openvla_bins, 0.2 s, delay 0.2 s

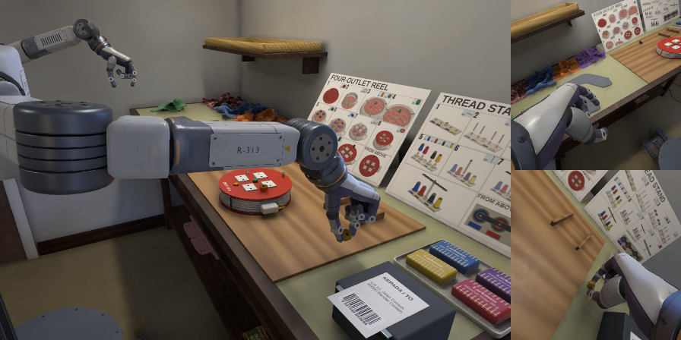R 173 118 641, 7 95 30, 84 -22 50, 7, tips 15 31 124, 16 62 125, 6 44 66, -9 40 59, -21 39 53. L -481 -317 1238, 10 99 3, -95 11 -30, 27, tips 15 -14 124, 21 -77 125, 6 -34 76, -9 -32 67, -20 -34 61. Base. Camera 1225, 0 -92 -39

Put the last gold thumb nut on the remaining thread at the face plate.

125 127 131 104 129 111 0 128 128 128 127 129 128 128 129 127 127 129 127 128 128 128 128 128 128 128 128 128 71 128 128 128 128 128 128 128 128 128 128 128 128 128 128 128 128 128 128
